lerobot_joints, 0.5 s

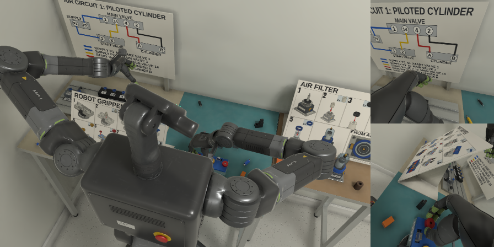R joints 73 42 -102 116 65 -39 4, 342 -38 84, 0 0 -100, 24 97 -1, 17, tips 14 30 124, 24 62 126, 7 62 125, -10 41 57, -22 41 51. L joints -41 124 21 111 48 -24 125, 532 303 270, 29 -51 -81, -87 -50 0, 96, tips 15 12 123, 21 -106 124, 4 -106 125, -13 -107 122, -28 -104 102. Torso joints 380. Base. Camera -355 -198 1159, 61 19 -77, 30 -95 0
{"right_j1.pos": 73.2, "right_j2.pos": 41.5, "right_j3.pos": -101.9, "right_j4.pos": 116.2, "right_j5.pos": 65.2, "right_j6.pos": -38.9, "right_j7.pos": 4.3, "right_grip.pos": 18, "right_thumb_x.pos": 14.4, "right_thumb_y.pos": 29.6, "right_thumb_z.pos": 124.2, "right_index_x.pos": 24.0, "right_index_y.pos": 61.7, "right_index_z.pos": 126.0, "right_middle_x.pos": 6.6, "right_middle_y.pos": 62.4, "right_middle_z.pos": 125.3, "right_ring_x.pos": -9.6, "right_ring_y.pos": 41.2, "right_ring_z.pos": 57.0, "right_little_x.pos": -21.6, "right_little_y.pos": 41.1, "right_little_z.pos": 51.5, "left_j1.pos": -41.4, "left_j2.pos": 123.8, "left_j3.pos": 21.4, "left_j4.pos": 110.8, "left_j5.pos": 48.4, "left_j6.pos": -23.5, "left_j7.pos": 124.6, "left_grip.pos": 100, "left_thumb_x.pos": 15.0, "left_thumb_y.pos": 12.0, "left_thumb_z.pos": 123.1, "left_index_x.pos": 21.1, "left_index_y.pos": -105.7, "left_index_z.pos": 124.2, "left_middle_x.pos": 4.0, "left_middle_y.pos": -106.2, "left_middle_z.pos": 125.3, "left_ring_x.pos": -12.5, "left_ring_y.pos": -106.9, "left_ring_z.pos": 121.5, "left_little_x.pos": -28.1, "left_little_y.pos": -104.4, "left_little_z.pos": 102.2, "t1.pos": 380.3, "forward.pos": 0.0, "left.pos": 0.0, "turn_left.pos": 0.0}

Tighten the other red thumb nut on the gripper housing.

{"right_j1.pos": 54.6, "right_j2.pos": 35.3, "right_j3.pos": -88.2, "right_j4.pos": 126.8, "right_j5.pos": 21.1, "right_j6.pos": -78.4, "right_j7.pos": 70.2, "right_grip.pos": 3, "right_thumb_x.pos": 15.8, "right_thumb_y.pos": 41.8, "right_thumb_z.pos": 120.9, "right_index_x.pos": 22.4, "right_index_y.pos": 54.2, "right_index_z.pos": 123.7, "right_middle_x.pos": 6.3, "right_middle_y.pos": 56.4, "right_middle_z.pos": 123.1, "right_ring_x.pos": -10.6, "right_ring_y.pos": 42.3, "right_ring_z.pos": 55.9, "right_little_x.pos": -21.1, "right_little_y.pos": 40.6, "right_little_z.pos": 51.9, "left_j1.pos": -41.4, "left_j2.pos": 123.8, "left_j3.pos": 21.5, "left_j4.pos": 110.8, "left_j5.pos": 48.3, "left_j6.pos": -23.6, "left_j7.pos": 124.7, "left_grip.pos": 100, "left_thumb_x.pos": 15.0, "left_thumb_y.pos": 11.9, "left_thumb_z.pos": 123.1, "left_index_x.pos": 21.1, "left_index_y.pos": -105.6, "left_index_z.pos": 124.2, "left_middle_x.pos": 4.0, "left_middle_y.pos": -106.2, "left_middle_z.pos": 125.3, "left_ring_x.pos": -12.6, "left_ring_y.pos": -106.9, "left_ring_z.pos": 121.5, "left_little_x.pos": -28.2, "left_little_y.pos": -104.3, "left_little_z.pos": 102.2, "t1.pos": 380.4, "forward.pos": 0.0, "left.pos": -0.1, "turn_left.pos": 0.0}
